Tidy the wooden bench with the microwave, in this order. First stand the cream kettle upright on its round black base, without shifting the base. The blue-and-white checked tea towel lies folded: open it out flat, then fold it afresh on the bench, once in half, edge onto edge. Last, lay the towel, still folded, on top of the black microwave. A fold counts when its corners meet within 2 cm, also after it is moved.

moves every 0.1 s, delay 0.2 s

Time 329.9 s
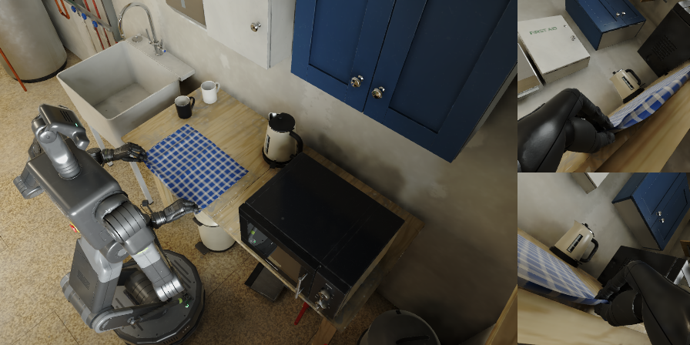C553 R433844463572561533556421526000t515539625i521550626m504548626r487547622l473586610e422825371 L366843531581558509443582493000t515463626i522448626m503448627r488453622l472451609e269811471

Lt502471487i498516493m501509495
Lt502470487i498516493
R502499501 L502498501t503466485i496518492m501511494
R503498502 L503497502t501474490i495513495m501509496e498498503
R504495504500501500500 L504495504t502473490i498515494e497497506
R506493506 L506493506499499501500t503469487i498516493m500510495
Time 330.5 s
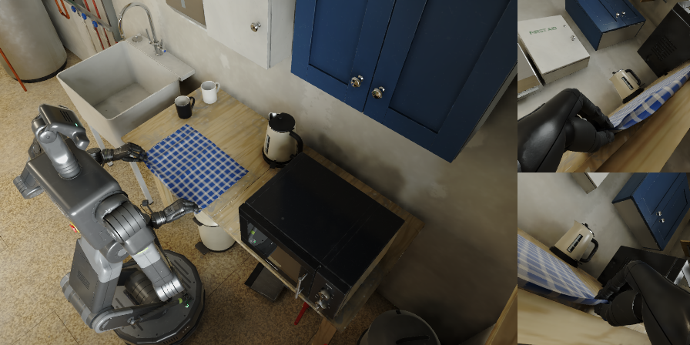C553 R433844463572561533556421526000t515539625i521550626m504548626r487547622l473586610e422825371 L366843530581558509443582493000t515462626i521449626m504448626r488453622l472451609e269811471

R509491508501502500500 L509489509498499501500t503465484i497517492m500511494
R511488510501502500500 L512485512499500501500t503461481i499519491m500510494
R512486512500502500500 L514484512499500502500t503459479i499521490m501509495
R513484514500502500500e505501514 L512484511498500502500t502466485i498518492m501507496
R513483514501503500500e506501516 L512483511497500502500t500475490i499514494m501504498
